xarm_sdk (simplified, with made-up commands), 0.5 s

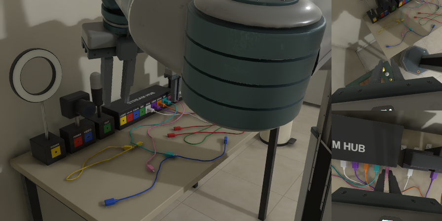R 364 -659 812, 6 -5 -100, -64 -77 0, 13. L 506 194 1162, 16 -30 -94, -89 -46 0, 28. Base. Camera 397 848 1425, 1 -91 -41, -100 -1 0
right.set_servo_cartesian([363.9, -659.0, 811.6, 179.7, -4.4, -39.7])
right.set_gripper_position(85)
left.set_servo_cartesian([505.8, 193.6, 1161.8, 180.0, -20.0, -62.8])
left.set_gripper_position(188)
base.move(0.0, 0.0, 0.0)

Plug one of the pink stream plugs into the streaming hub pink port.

right.set_servo_cartesian([378.1, -670.6, 812.1, 179.8, -5.2, -39.7])
right.set_gripper_position(0)
left.set_servo_cartesian([506.3, 193.6, 1161.5, 179.9, -20.0, -62.7])
base.move(-0.1, 0.1, 0.0)
